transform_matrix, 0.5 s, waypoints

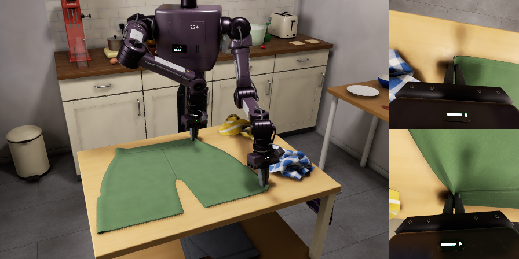R 271 45 837, -7 -5 -100, 58 -81 0, 5. L 582 338 836, 18 11 -98, 51 -86 0, 4. Base. Camera 1619 183 1597, -88 -9 -47, -10 100 0
right matrix: 0.810 0.582 -0.066 0.271 0.580 -0.813 -0.047 0.045 -0.081 0.000 -0.997 0.837; gripper: 0.005
left matrix: 0.838 0.515 0.181 0.582 0.502 -0.857 0.111 0.338 0.212 -0.003 -0.977 0.836; gripper: 0.004
base: 0.000 0.000 0.000

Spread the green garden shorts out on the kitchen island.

right matrix: 0.811 0.582 -0.067 0.270 0.579 -0.813 -0.056 0.041 -0.087 0.006 -0.996 0.853; gripper: 0.004
left matrix: 0.839 0.514 0.178 0.588 0.502 -0.858 0.111 0.326 0.210 -0.003 -0.978 0.877
